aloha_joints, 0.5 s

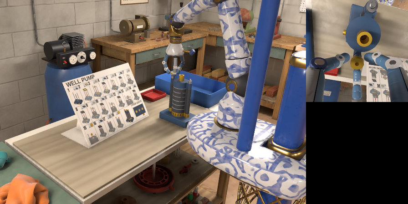R joints 8 16 -7 106 2 59 -90, 465 -107 263, 0 0 -100, 28 96 -1, 34, tips 0 -25 146, 22 13 146, -22 13 146. Torso joints 578. Base. Camera -424 1081 737, 60 -70 -40, -75 -66 4
[0.146, 0.273, -0.128, 1.852, 0.034, 1.022, -1.576, 0.24, 0.000, -0.025, 0.146, 0.022, 0.013, 0.146, -0.022, 0.013, 0.146, 0.578, 0.000, 0.000, 0.000]

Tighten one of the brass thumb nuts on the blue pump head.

[0.303, 0.273, 0.058, 1.851, -0.028, 1.020, -2.698, 0.18, 0.000, -0.021, 0.146, 0.018, 0.011, 0.146, -0.018, 0.011, 0.146, 0.578, 0.000, 0.000, 0.000]
